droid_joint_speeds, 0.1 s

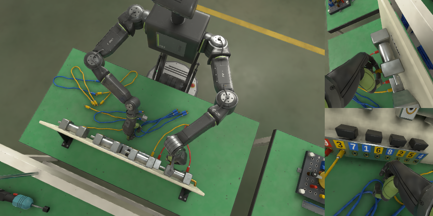R joints 82 23 -101 92 -141 58 -66, 583 -4 872, 12 40 -91, 95 -30 0, 14, tips 17 27 106, 17 68 107, 6 43 74, -10 41 66, -21 39 59. L joints 106 27 -102 60 -93 91 -44, 647 234 1040, 31 -38 -87, 11 -90 43, 0, tips 15 -36 105, 18 -58 107, 7 -45 62, -10 -43 56, -22 -42 51. Torso joints 401. Base. Camera 652 190 2110, -22 -9 -97, -39 92 0

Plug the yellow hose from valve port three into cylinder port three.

[0.00, 0.01, 0.00, 0.02, -0.01, 0.01, 0.01, 0.86, 0.000, 0.000, 0.000, 0.000, 0.000, 0.000, 0.000, 0.000, 0.000, 0.000, 0.000, 0.000, 0.000, 0.000, 0.000, 0.01, 0.02, 0.00, 0.03, 0.00, 0.00, 0.02, 0.99, 0.000, 0.000, 0.000, 0.000, 0.000, 0.000, 0.000, 0.000, 0.000, 0.000, 0.000, 0.000, 0.000, 0.000, 0.000, 0.000, 0.000, 0.000, 0.00]
